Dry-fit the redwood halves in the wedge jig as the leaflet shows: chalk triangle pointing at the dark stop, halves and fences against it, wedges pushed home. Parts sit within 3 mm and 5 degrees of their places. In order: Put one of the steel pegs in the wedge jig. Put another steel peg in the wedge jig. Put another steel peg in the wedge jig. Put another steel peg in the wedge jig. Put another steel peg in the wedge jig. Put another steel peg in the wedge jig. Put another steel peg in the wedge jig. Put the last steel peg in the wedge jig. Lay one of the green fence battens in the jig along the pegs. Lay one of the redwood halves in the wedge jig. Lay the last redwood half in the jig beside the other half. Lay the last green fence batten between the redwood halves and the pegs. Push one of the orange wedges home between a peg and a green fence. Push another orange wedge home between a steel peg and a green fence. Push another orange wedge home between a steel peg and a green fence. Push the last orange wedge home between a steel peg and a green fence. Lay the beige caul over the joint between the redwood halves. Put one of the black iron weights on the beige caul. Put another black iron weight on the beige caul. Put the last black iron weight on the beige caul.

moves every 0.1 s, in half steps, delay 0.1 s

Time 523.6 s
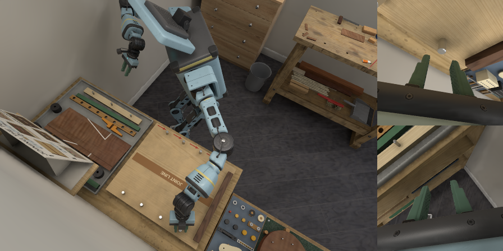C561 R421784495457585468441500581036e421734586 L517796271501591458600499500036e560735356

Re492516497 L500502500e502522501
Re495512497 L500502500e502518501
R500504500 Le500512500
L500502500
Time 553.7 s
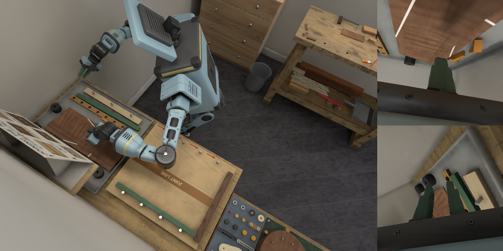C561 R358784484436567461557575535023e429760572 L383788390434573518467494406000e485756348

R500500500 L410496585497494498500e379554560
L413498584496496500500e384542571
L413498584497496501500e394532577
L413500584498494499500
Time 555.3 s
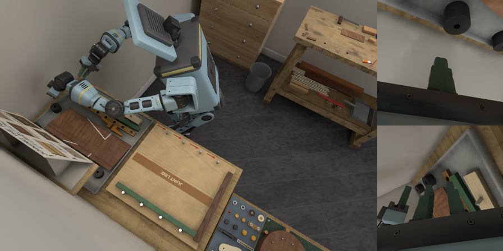C561 R358784483436566461557575535023e429760572 L323787448435576506478489403000e427758412

hold
B500500501
B498498508
B495494521
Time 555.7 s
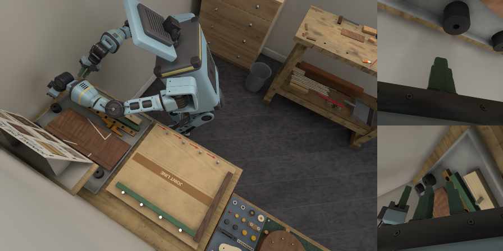C561 R358784482437567460556575535023e429760572 L323787446435576506479489403000e428758412

B491490537
B488487550
B485484560
B484482566
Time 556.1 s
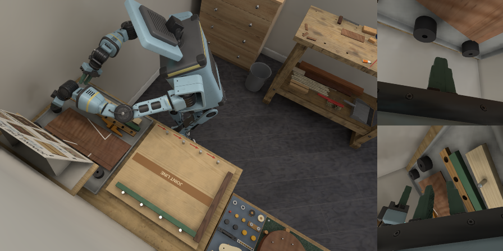C561 R366784464443567452551575543023e423760563 L336787423435576496493489401000e445758404

B484481570
B484481569
B484482565
B486484558
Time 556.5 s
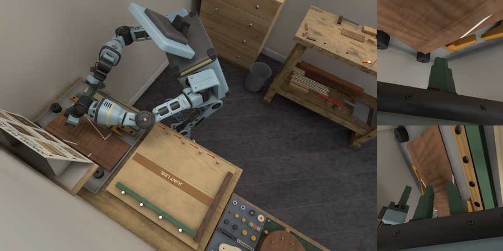C561 R381784441455567441541575553023e417760549 L361787394437576483514489402000e471758398

B489488548
B492491535
B495495520
hold
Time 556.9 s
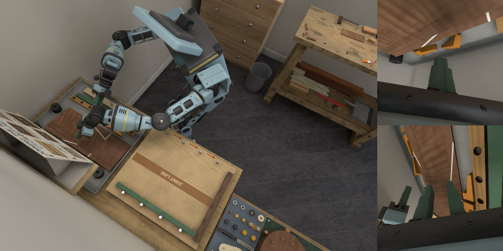C561 R392784429461566436534575557023e414760541 L377787381440576476525489404000e486758397

hold
hold
hold
hold
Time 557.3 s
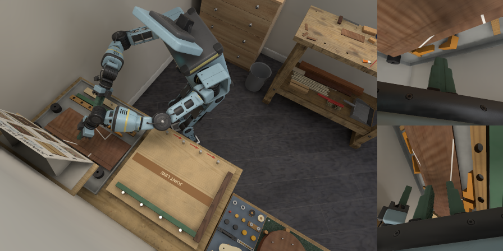C561 R392784429461566436534575557023e414760541 L377787381440576476525489404000e486758397

R494518494 L502526497
R490536486 L502556494
R488544485 L502578489500498500500
R488540485500498500500 L502574489
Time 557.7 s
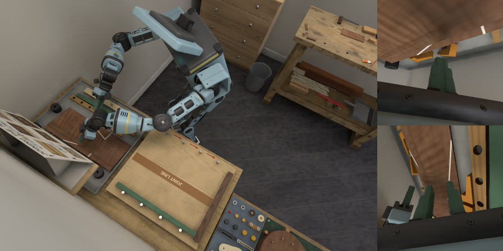C561 R390790427462567436535575557023e416763539 L377797380440576476525489404000e487763398

R488542485 L502556494502498501500
R488540485 L500534496
R487542487 L499520497505500503500
R490538486 L500514500508500503500
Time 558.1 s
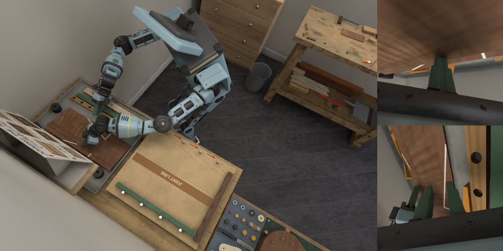C561 R387799424462567436534575557023e418766536 L378806379439576477526491404000e488767398

R495522492 L501512498509500501500
R498506499 L498512499509500501500
L498510499508500503500
L500512500508500503500
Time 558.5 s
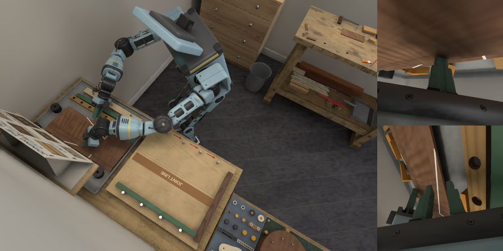C561 R386802423462566436534575557023e418768535 L378808378438576481526498404000e488767399

L500512500506500502500
hold
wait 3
R497500498
hold
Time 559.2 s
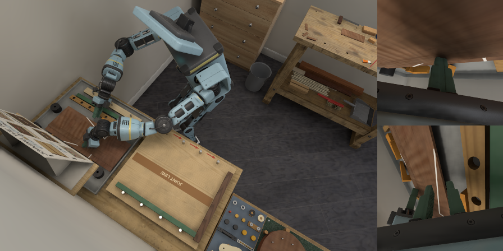C561 R386802423462566436534575557023e418768535 L378808378437575483526501404000e488768398

hold
hold
R488514485
R479528473500498500500
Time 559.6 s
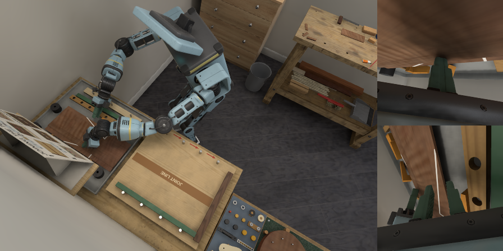C561 R385803422462566436534575557023e419768533 L378808378437575483526501404000e488768398

R482530472 L500512500
R485522479
R487514483
R491508485
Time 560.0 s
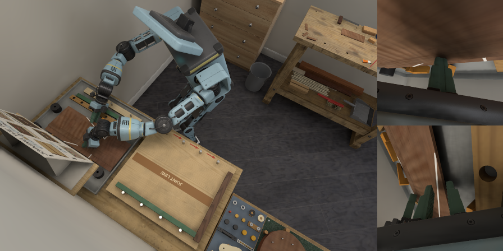C561 R382808417463567435534575557023e422769527 L377808378437575483526501404000e488768398

R496492488 L500510500507500500500
R498478492499500502500 L500510500513500501500
R499468490491500506500 L500508500516500501500
R499468487484500511500 L502508501516500501500
